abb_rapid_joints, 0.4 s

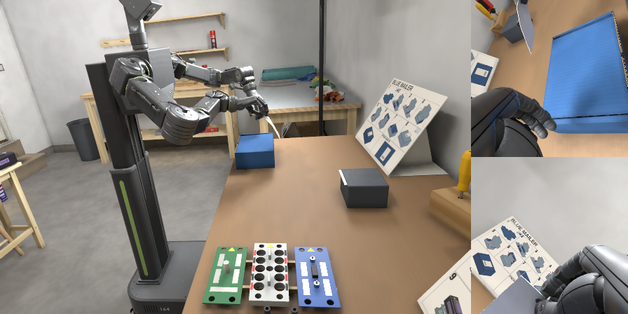R joints 57 41 -83 127 -18 -81 81, 526 -74 1070, 67 1 -74, 74 12 67, 0, tips 13 35 104, 18 44 105, 3 43 105, -10 43 101, -23 41 92. L joints 53 53 -59 115 69 -69 1, 472 156 1007, -7 11 -99, -59 79 13, 40, tips 13 -13 104, 18 -66 106, 3 -65 105, -11 -67 103, -23 -68 92. Torso joints 814. Base. Camera 552 -1204 1360, -13 92 -38, 99 10 -10
T_ROB_R: MoveAbsJ [56.6,40.6,-83.1,127.5,-17.5,-80.6,80.6], vmax, fine, tool0;
T_ROB_R: g_MoveTo 0.0;
T_ROB_R: Set_thumb [13.1,35.0,103.9];
T_ROB_R: Set_index [17.8,44.1,105.1];
T_ROB_R: Set_middle [3.4,43.4,105.4];
T_ROB_R: Set_ring [-9.9,42.5,101.3];
T_ROB_R: Set_little [-23.4,40.7,91.8];
T_ROB_L: MoveAbsJ [52.8,52.6,-58.7,114.5,69.4,-69.5,0.9], vmax, fine, tool0;
T_ROB_L: g_MoveTo 39.9;
T_ROB_L: Set_thumb [12.9,-13.1,104.4];
T_ROB_L: Set_index [17.7,-65.7,105.5];
T_ROB_L: Set_middle [3.4,-65.4,105.2];
T_ROB_L: Set_ring [-10.7,-66.5,102.6];
T_ROB_L: Set_little [-23.1,-67.6,91.9];
Set_torso [813.6];
Set_base [0.0,0.0,0.0];

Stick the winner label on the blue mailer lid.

T_ROB_R: MoveAbsJ [29.5,25.5,-65.2,127.7,-32.8,-79.6,59.8], vmax, fine, tool0;
T_ROB_R: Set_thumb [13.8,43.9,100.4];
T_ROB_R: Set_index [17.2,38.1,102.8];
T_ROB_R: Set_middle [4.1,39.4,103.5];
T_ROB_L: MoveAbsJ [59.6,45.5,-64.7,109.2,70.9,-70.8,0.0], vmax, fine, tool0;
T_ROB_L: g_MoveTo 40.0;
T_ROB_L: Set_thumb [12.7,-12.4,104.4];
T_ROB_L: Set_index [17.7,-65.9,105.6];
T_ROB_L: Set_middle [3.4,-65.6,105.3];
T_ROB_L: Set_ring [-10.7,-66.3,102.5];
T_ROB_L: Set_little [-23.1,-67.1,91.7];
Set_base [0.0,0.1,0.0];
